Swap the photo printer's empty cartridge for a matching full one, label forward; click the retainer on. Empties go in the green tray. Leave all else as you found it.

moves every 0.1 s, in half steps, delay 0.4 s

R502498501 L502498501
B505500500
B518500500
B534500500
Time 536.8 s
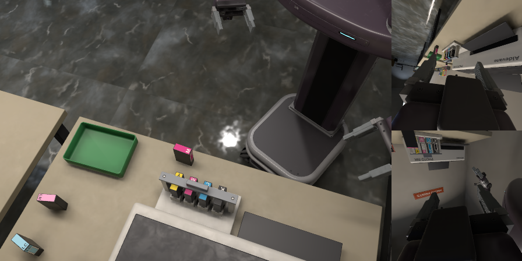C561 R518693447517506402597516518094e489625514 L579690334433573492512500401094e620581359

B545500499
L490506489 B549500499
B544500500
B531500500
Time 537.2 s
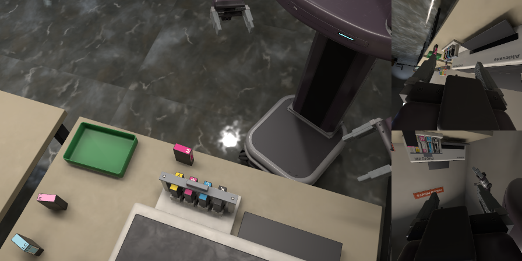C561 R516692445517506402597517518094e487625512 L577689332432573492512500401094e618581357

B514500500
hold
hold
hold
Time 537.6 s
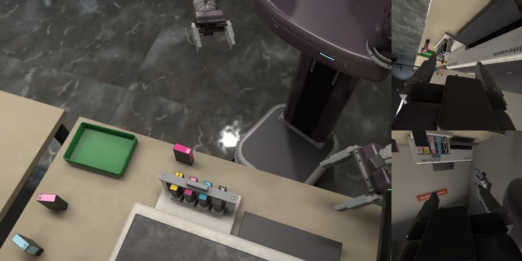C561 R500693429517506402597516518094e474625499 L561690316433574493511501401094e605581343

hold
hold
R499500497
hold
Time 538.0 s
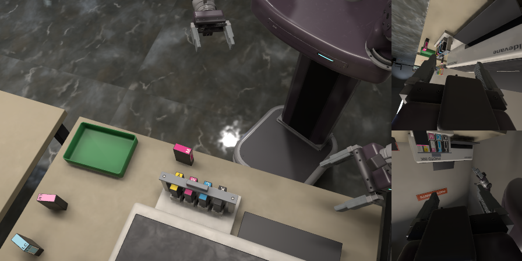C561 R501693430517506402597517518094e472625497 L562689317432573492512500401094e603581341

hold
hold
hold
R492500490508500514500 L485502505492510495500
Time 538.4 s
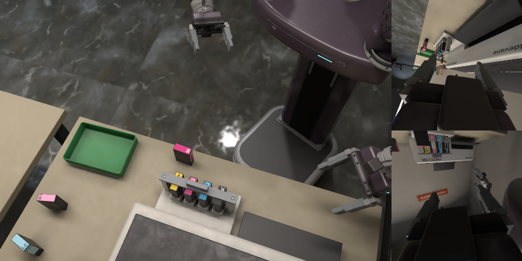C561 R500693429517506402597516518094e471625497 L561690316433574492511500401094e602581341

R481502481515498528500 L469506511481522486500
R470504469524498544500 L453508515469534478500
R461506464530498554500 L442510518463542472500
R458506462533498561500 L437510517460546470500
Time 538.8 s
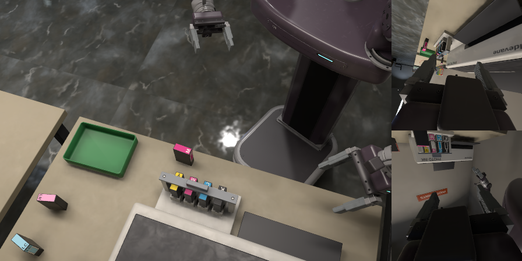C561 R500693429517507402597517518094e471625497 L561690316433574492511500401094e602581341

R458504462533498561500 L436508519460546470500
R456502461532494562500 L430510522461548471500
R454500457530488561500 L421510524461550471500
R450500452528480560500 L420510523460550473500
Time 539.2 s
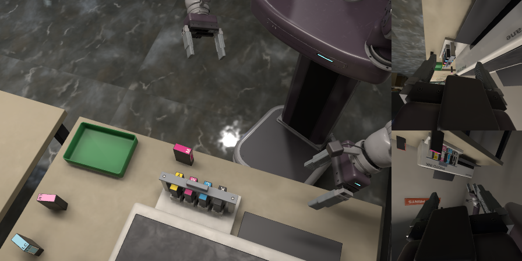C561 R493694422512530405586545525094e470614485 L550692319444583491483477404094e592580346

R446500447527474559500 L422508522462550474495
R446498447527472559500 L424508523463550472500
R448496451528470558484 L425508521464550470494
R448496451529466556500 L420510523464552470500
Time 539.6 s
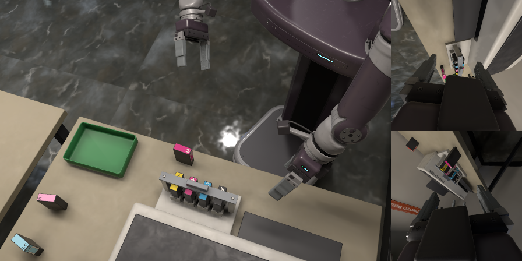C561 R483696413500552415558570543094e473599466 L534695323459590483445461427094e578580355

R449496449526464552466 L415508522466552471500
R449498449527460550500 L413508521467552470500
R448496448528458549495 L413508521468552468500
R445496444528458549500 L416508521470552469500
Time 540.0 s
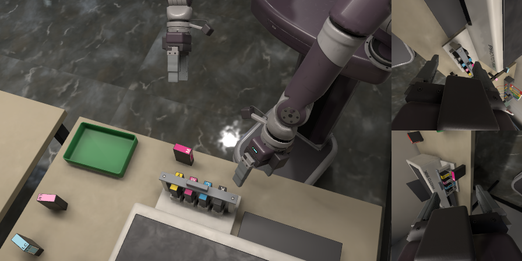C561 R472696402492567426514574565078e480590448 L517697327471591472415461464084e567585365

R445494444528458546500 L423506520471550470500
R450494448529456544500 L438504516477540476500
R454496452531452541500 L455502512483528482500
R457496456530452538500 L478500505491514492500
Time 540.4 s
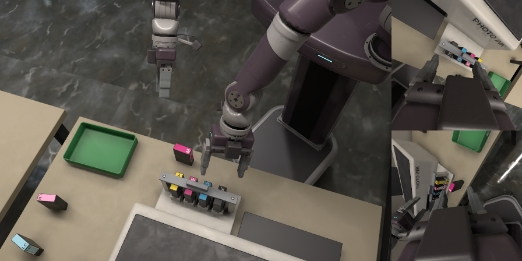C561 R460696391486576437468557576050e486586437 L498699331479589460402480507084e551591370

R456494458529454537500
R464494463523462531500
R475496472517474522500 L503498499
R486496484510486511500
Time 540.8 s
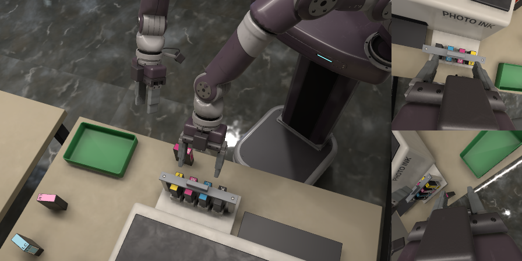C561 R449696380481583448430525567050e489587429 L486700334483586452406500534084e542599376

hold
hold
hold
hold
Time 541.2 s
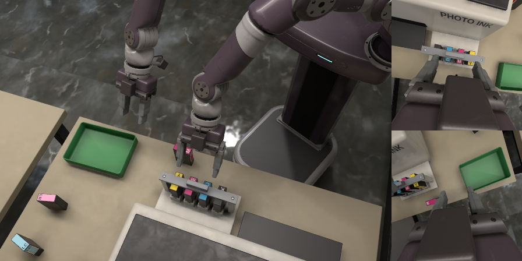C561 R442695373476587456413501549050e489590423 L485700334482586451406500534084e541600376

hold
R506498502 L504498500500502500500
R508498503 L506496499
hold
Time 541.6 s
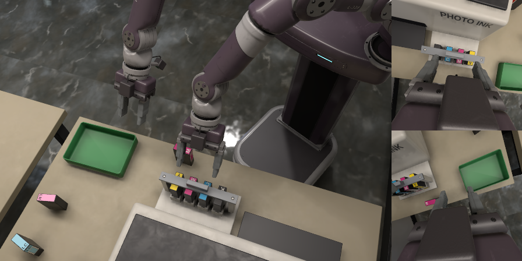C561 R442695372476587457412500548050e489590422 L485700334482586451406500534084e541600376

hold
hold
L500516486500500500494
L496532472500500500492
L495542466
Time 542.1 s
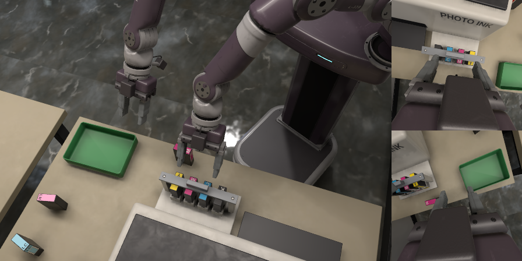C561 R442695373476587457412500548050e489590422 L486700334482586452406500535084e541599376

L495546471
L496546481
L499538490
L502524497
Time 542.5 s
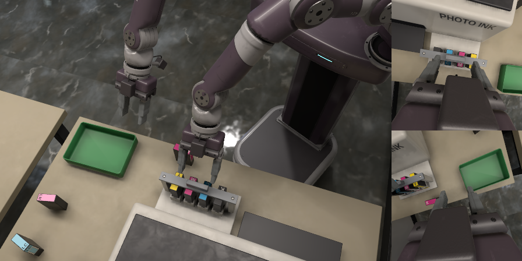C561 R442695373476587457412500548050e489590422 L485704330482586452406500535076e540602374

L503510499
hold
hold
hold
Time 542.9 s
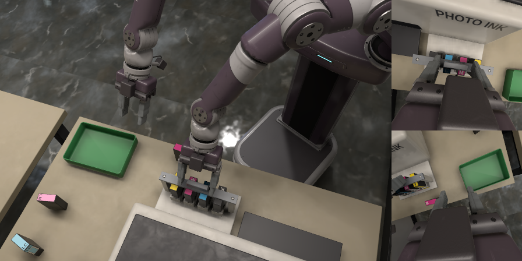C561 R442695373476587457412500548050e489589422 L484714326482586452406500535076e537611371

L503498499498500499460
L503498499498500499460
L502498501500500500460
L502498501500500500490
L502498501500500500490
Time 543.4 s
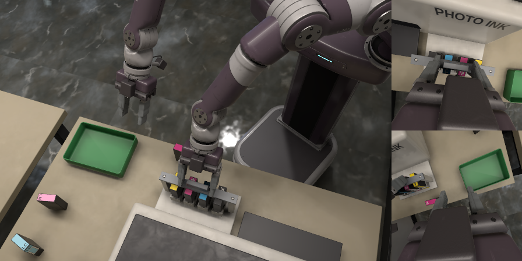C561 R442695373476587457412500548050e489589422 L484714326482586452406500535076e537612370

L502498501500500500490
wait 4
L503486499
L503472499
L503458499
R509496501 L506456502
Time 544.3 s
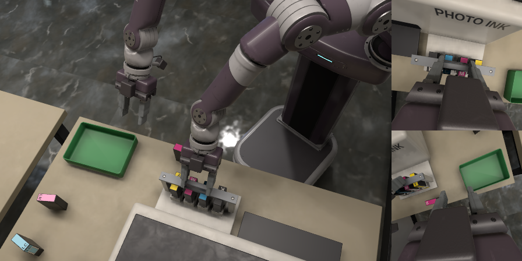C561 R442695373476587457412500548050e489590422 L484715326482585451406501535059e537612371

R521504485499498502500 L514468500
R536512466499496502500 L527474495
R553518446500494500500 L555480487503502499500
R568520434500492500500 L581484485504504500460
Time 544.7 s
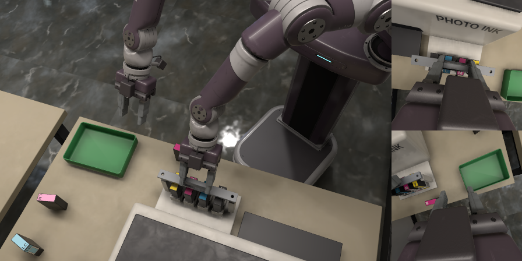C561 R442695373476587457412500548050e489589423 L484709326482585451406501535060e538609371

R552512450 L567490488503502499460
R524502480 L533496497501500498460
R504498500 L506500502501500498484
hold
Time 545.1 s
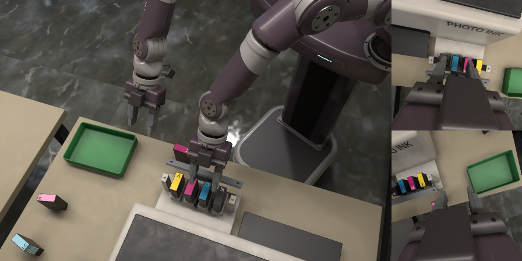C561 R450698364477587455411500545050e492591418 L491704325482586452407501536049e542602370

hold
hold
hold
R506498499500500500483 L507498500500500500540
